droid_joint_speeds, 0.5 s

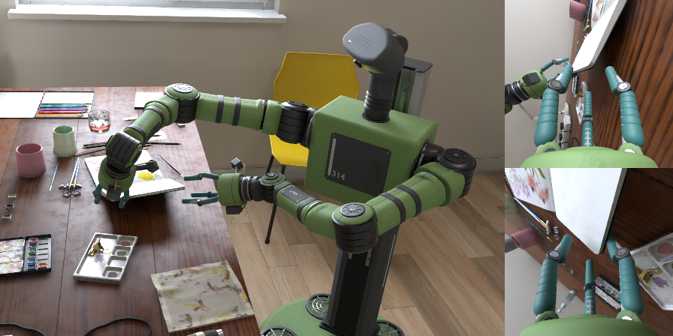R joints 104 61 -106 80 74 -110 6, 454 -513 85, -25 -47 -85, -20 88 -43, 57. L joints 79 -18 -104 98 1 -45 -137, 309 -371 86, 30 -92 -26, -74 -5 -67, 56. Torso joints 544. Camera 1330 407 874, -76 -44 -48, -54 84 7

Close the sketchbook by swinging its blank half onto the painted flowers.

[0.21, 0.37, 0.15, 0.27, -0.01, 0.12, -0.75, 0.45, 0.01, 0.25, 0.25, 0.40, 0.31, -0.07, 0.22, 0.45, 0.000]
